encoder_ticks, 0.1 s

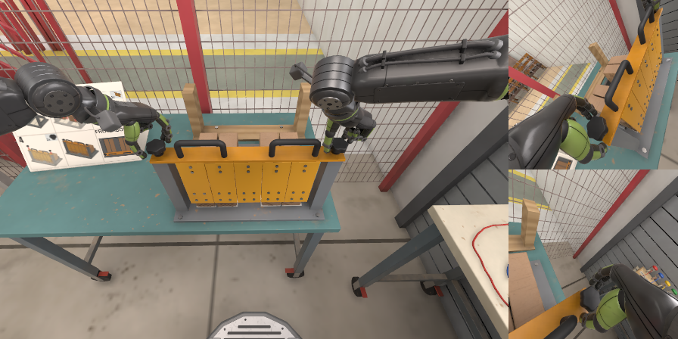R joints 115 32 -117 106 76 -94 127, 504 -204 305, 1 -1 -100, 55 -83 2, 54, tips 15 13 125, 24 82 126, 6 82 126, -10 41 60, -22 40 54. L joints 105 66 -105 110 88 -50 12, 496 246 302, 1 0 -100, -83 56 -1, 53, tips 16 -13 124, 24 -82 126, 6 -81 126, -10 -42 61, -22 -40 54. Torso joints 458. Base. Head 0 50. Camera 101 2 683, 64 0 -77, 0 -100 0
3352,2413,714,3250,2909,978,3488,54,15,13,125,24,82,126,6,82,126,-10,41,60,-22,40,54,3247,2794,853,3295,3046,1478,2182,53,16,-13,124,24,-82,126,6,-81,126,-10,-42,61,-22,-40,54,458,0,0,2048,2048,2616

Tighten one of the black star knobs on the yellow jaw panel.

3371,2482,701,3323,2831,1089,3310,53,15,12,125,24,81,126,7,81,126,-10,40,64,-21,40,59,3262,2777,838,3362,2850,1406,2551,54,16,-13,124,24,-81,126,6,-81,125,-10,-41,64,-21,-40,56,458,0,0,2048,2048,2616
